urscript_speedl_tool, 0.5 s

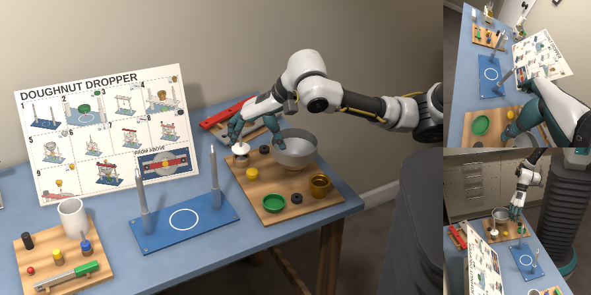R 39 807 1005, 0 100 0, -97 0 24, 96, tips 15 -12 123, 21 106 124, 4 106 125, -13 107 122, -28 104 102. Base. Camera 1000, -3 63 78, 100 5 0

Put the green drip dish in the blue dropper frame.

speedl(in_tool([0.000, 0.000, 0.000, 0.00, 0.00, 0.00]), a=5)
rq_move(0)
set_thumb([0.000, 0.000, 0.000])
set_index([0.000, 0.000, 0.000])
set_middle([0.000, 0.000, 0.000])
set_ring([0.000, 0.000, 0.000])
set_little([0.000, 0.000, 0.000])
set_base([-0.002, -0.004, 0.042])
